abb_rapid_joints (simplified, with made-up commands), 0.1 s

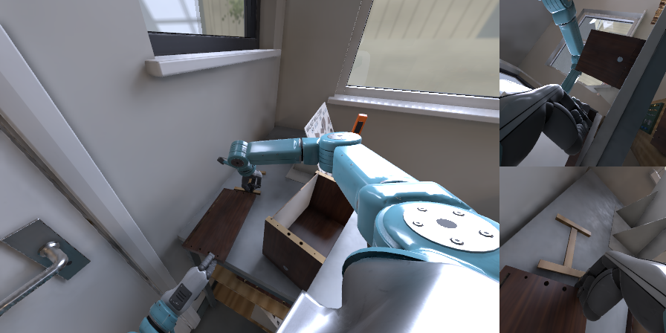R joints 82 58 -85 93 62 -95 121, 506 -404 812, -8 23 -97, 5 -97 -23, 0, tips 21 44 80, 18 52 126, 6 44 74. L joints 16 8 -42 95 101 -35 -109, 388 -141 807, 37 -78 -51, 14 59 -80, 0, tips 21 -43 80, 18 -43 123, 6 -44 74. Torso joints 240. Base. Head -44 37. Camera 159 -61 1309, 58 -56 -60, -70 -72 0
T_ROB_R: MoveAbsJ [82.4,58.2,-85.4,92.7,61.6,-94.9,121.5], v10, fine, tool0;
T_ROB_R: g_MoveTo 0.0;
T_ROB_R: Set_thumb [21.1,43.8,80.3];
T_ROB_R: Set_index [18.4,52.3,126.1];
T_ROB_R: Set_middle [6.4,43.9,73.9];
T_ROB_L: MoveAbsJ [16.0,7.6,-42.5,94.7,101.3,-34.8,-108.9], v10, fine, tool0;
T_ROB_L: g_MoveTo 0.0;
T_ROB_L: Set_thumb [20.7,-43.4,80.4];
T_ROB_L: Set_index [18.1,-42.6,122.6];
T_ROB_L: Set_middle [6.3,-43.6,74.4];
Set_torso [240.0];
Set_base [0.0,0.0,0.0];
Set_head [-44.3,36.5];

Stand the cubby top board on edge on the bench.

T_ROB_R: MoveAbsJ [84.7,61.2,-86.0,98.0,63.7,-94.8,123.1], v300, fine, tool0;
T_ROB_R: Set_thumb [20.6,43.9,79.9];
T_ROB_R: Set_index [20.8,31.3,117.1];
T_ROB_R: Set_middle [6.4,43.9,73.8];
T_ROB_L: MoveAbsJ [17.2,8.4,-44.0,98.2,98.3,-32.5,-103.6], v150, fine, tool0;
T_ROB_L: Set_thumb [20.7,-44.1,80.3];
T_ROB_L: Set_index [14.1,-67.0,128.1];
T_ROB_L: Set_middle [6.2,-43.8,74.4];
Set_base [-0.1,0.0,0.0];
Set_head [-44.1,36.6];
